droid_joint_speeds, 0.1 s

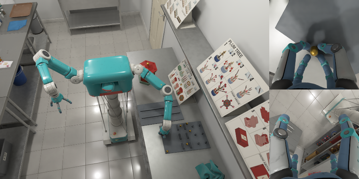R joints 12 144 0 118 -35 78 109, 293 -385 1283, 0 0 -100, 0 100 0, 126, tips 0 -73 123, 72 0 123, 0 72 123, -72 0 123. L joints 54 56 -67 65 -97 71 103, 520 433 887, 0 -1 -100, 9 100 -1, 27, tips 0 20 123, 21 0 123, 0 -21 123, -21 0 123. Torso joints 560. Base. Camera 1086 63 2451, -58 10 -81, 17 99 0

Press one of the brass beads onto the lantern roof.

[0.00, 0.00, 0.00, 0.00, 0.00, 0.00, 0.00, 0.00, 0.000, 0.000, 0.000, 0.000, 0.000, 0.000, 0.000, 0.000, 0.000, 0.000, 0.000, 0.000, 0.00, 0.00, 0.00, 0.00, 0.00, 0.00, 0.00, 0.95, 0.000, 0.023, 0.001, 0.026, 0.000, 0.001, 0.000, -0.032, 0.002, -0.036, 0.000, 0.001, 0.000, 0.000, 0.000, 0.00]
